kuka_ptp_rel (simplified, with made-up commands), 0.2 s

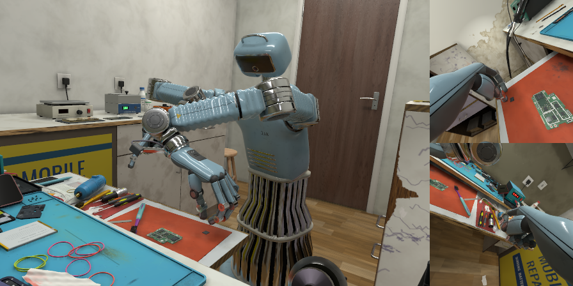R joints 106 54 -75 124 -132 89 -86, 599 -15 94, 0 0 -100, 100 0 0, 0, tips 34 119 85, 32 166 127, 6 62 69, -10 58 63, -22 58 57. L joints 111 50 -99 68 83 -115 147, 626 306 43, 0 0 -100, 38 -93 0, 9, tips 17 -76 126, 25 -102 127, 6 -102 127, -11 -102 122, -28 -105 106. Torso joints 170. Camera 1018 796 326, -62 -76 -19, -78 62 6

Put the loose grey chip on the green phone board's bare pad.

R: PTP_REL {A1 0.18, A2 0.13, A3 0.14, A4 0.22, A5 0.18, A6 0.17, A7 0.03}
L: PTP_REL {A1 0.88, A2 -0.40, A3 -2.11, A4 -0.56, A5 1.94, A6 0.89, A7 0.85}
L: GRIP(8.2)
SET_torso({t1 -1.1})
